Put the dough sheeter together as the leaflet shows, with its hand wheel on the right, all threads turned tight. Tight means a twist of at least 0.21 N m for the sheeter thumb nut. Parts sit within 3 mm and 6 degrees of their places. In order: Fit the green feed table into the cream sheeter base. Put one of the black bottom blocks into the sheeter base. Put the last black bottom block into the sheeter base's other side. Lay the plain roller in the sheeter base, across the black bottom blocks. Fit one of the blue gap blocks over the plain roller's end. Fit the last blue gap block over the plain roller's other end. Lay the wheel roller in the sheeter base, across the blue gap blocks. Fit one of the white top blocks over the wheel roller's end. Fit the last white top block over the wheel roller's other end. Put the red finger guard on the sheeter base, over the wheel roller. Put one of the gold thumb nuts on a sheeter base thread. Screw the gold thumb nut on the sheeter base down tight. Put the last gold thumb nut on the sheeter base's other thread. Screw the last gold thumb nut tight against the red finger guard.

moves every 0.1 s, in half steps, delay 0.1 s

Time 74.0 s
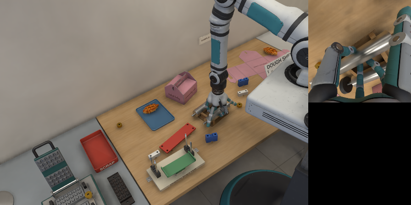C543 R551760495500600500437500577037t500473645i610464632m513522645r486522645l393465634e557596489

hold
hold
hold
R502470498
R502440498
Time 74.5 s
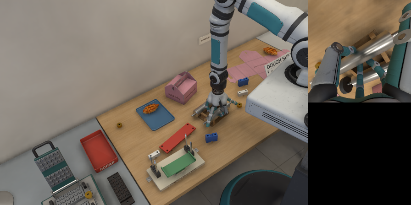C543 R551758495500600500437500577037t500473645i614463628m513522645r486522645l390464632e557594489

R498412500
R490392498
R476380497502494502500
R463382492502486502500
R453396488505468505500
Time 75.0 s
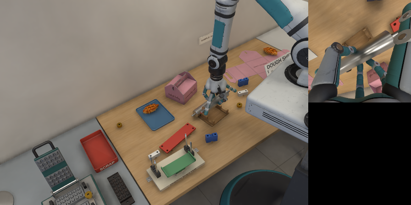C543 R546731494499600501433498574037t500473645i614463628m513522645r486522645l390464632e565570476

R450414487508450510500
R453436488510446512500
R457450489507448514500
R462460488505452513500
R464466486503454513500
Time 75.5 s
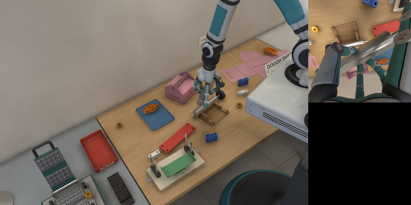C543 R533715491487599505408486536037t500473645i614463628m513522645r486522645l390464632e571558464

R464470484504456511500
R463472482501456513500
R463474480501456513500
R464476478501456515500
R460478469499450514500
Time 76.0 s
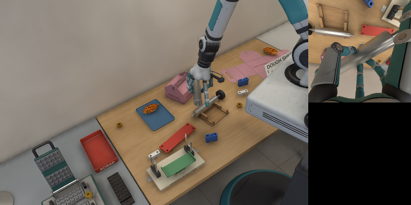C543 R522708485475597499403475497037t500473645i614463628m513522645r486522645l390464632e573555460

R455480460497442516500
R455484454494438517500
R458490448492438517500
R461496445492438517500
R465498442490438516500
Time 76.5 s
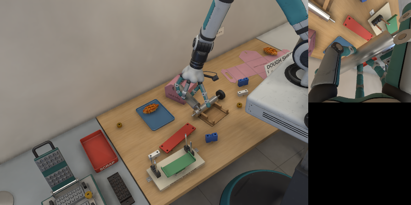C543 R509706472467592478424460449036t500473645i614463628m513522645r486522645l390464632e569558460

R467502442487438514500
R470504440485438511500
R472508439485440511500
R472508439486440509500
R470506440484440507500
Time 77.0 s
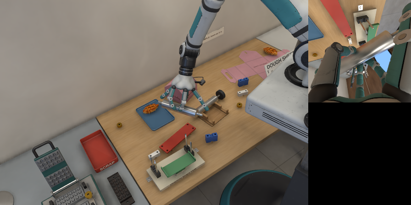C543 R500708455479584450467446423036t500473646i614463628m513522645r486522645l390464632e558566461

R465504442483438505500
R465512442483438505500
R469522444481440502500
R473532445482440498500
R477540446482442496500
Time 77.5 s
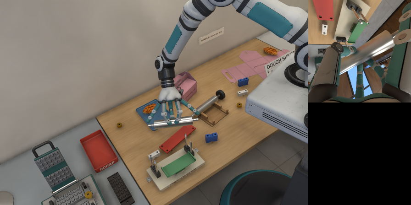C543 R492713439512574434513433427036t500473646i614463628m513522645r486522645l390464632e542585458

R479550443484446497500
R479558443488454498500
R485556456492470498500
R493546474496486499500
R500524492
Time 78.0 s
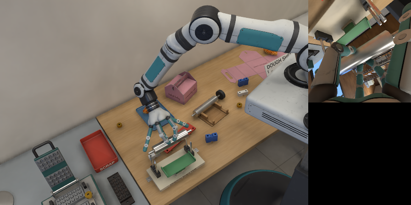C543 R487728426538567436534426442036t500472646i614463628m513522645r486521645l390464632e530609450

R502506498
hold
hold
R500516500
R500536498498498502500
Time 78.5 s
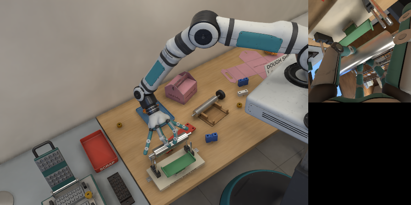C543 R487731426538567436534426442036t500472646i614463628m513522645r486521645l390464632e529611450

R502552498
R502556500500500500500
R504556501
R502554500
R502544500
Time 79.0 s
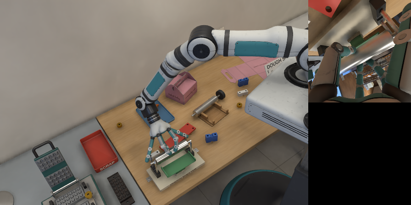C543 R487746426538567436535425443036t500472646i614463628m513522645r486521645l390464632e528626450

R504532501
R502516500
hold
hold
hold
R504496501
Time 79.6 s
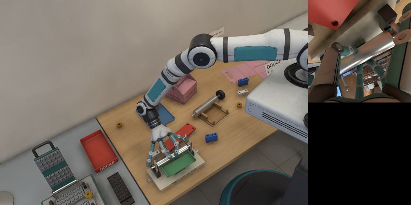C543 R487751426538567436535426443036t500472646i614463628m513522645r486521645l390464632e528631450

R504502501
R502506500
R502506500
R504506501
R504506499
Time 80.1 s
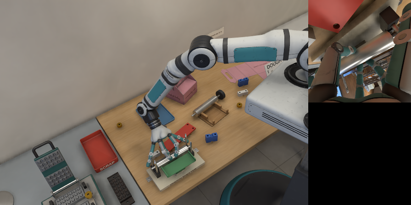C543 R487753426538567436535426443036t500472646i614463628m513522645r486521645l390464632e528634450

R502506500
R502504500
R504506501
R504506501
R504504501
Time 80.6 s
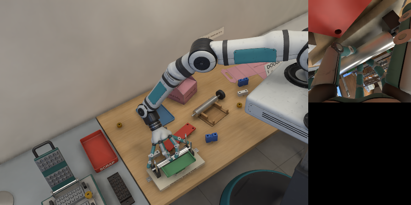C543 R487756426538567436535426443036t500472646i614463628m513522645r486521645l390464632e528637450

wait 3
R502498498t500513494m496491496r505490495l498499498
Rt500501500m500499500r500499500l499500500
R502496500t500499500m500501500r500501500
Rm501501500r499501500l501500501
Rt500500499
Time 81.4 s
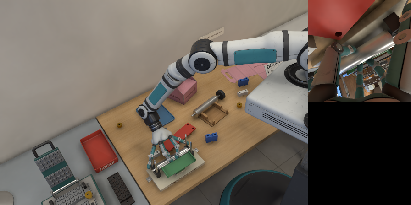C543 R487757426538567436535426443040t500470647i614463628m514523645r485523646l389464631e528637450

Rt500500499r499501499l501500501
Rt500498500m502502500r498502500l500500501
Rt500498500
hold
Rt500501500
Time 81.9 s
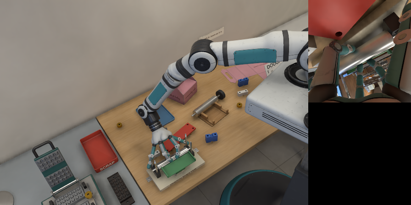C543 R487757426538567436535426443045t500468646i614463628m516525645r484524645l390464632e528637450

hold
hold
R499492506
R495484513
R490474520t500499500r499501500
R486468528t500498500m502501501r498502501l498499498
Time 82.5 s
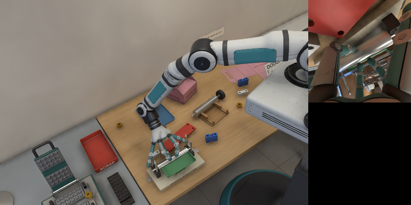C543 R486754428538567436535426443044t500469646i614463628m516525645r483525646l390465632e528636451

R482462535i499500501m503501501l497499497
R482456535r498501501
R491444523m502501501
R501436513502500502500r499501500l497499497
R523440519509506506500t500499500
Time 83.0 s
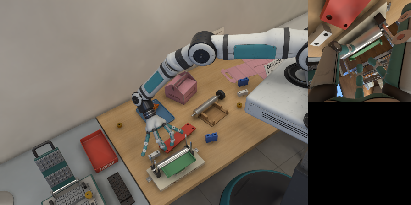C543 R482741435537567436535426443049t500467646i613463629m519526646r481526647l390464632e529627454

R540448533518510510500
R552456544524512513500l497499497
R565470552532514515500
R574484558537518516500
R584496557541520517500
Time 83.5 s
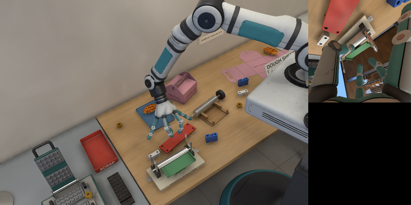C543 R496733448520585451534447422050t500466646i613463629m519527647r481527646l389464631e537595458

R598510549546522516500
R607524535550524515500
R613536516553524511500
R606538502547522510500
R570528496529514506500
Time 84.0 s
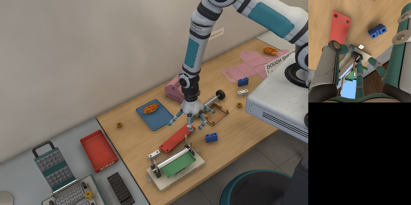C543 R522740457502600490519490402050t500466646i613463629m519527647r481527646l389464631e545578455

R537516498514504503500
R525512499
R527510498502502498500
R527510498504502501500
R525510497504502501500
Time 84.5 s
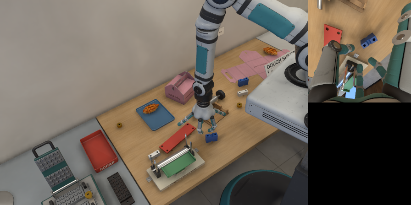C543 R529743457500600498516498401050t500466646i613463629m519527647r481527646l389464631e543580454

R527510499504502499500
R525510499
R531514498502500500500
R541518498
R539516498
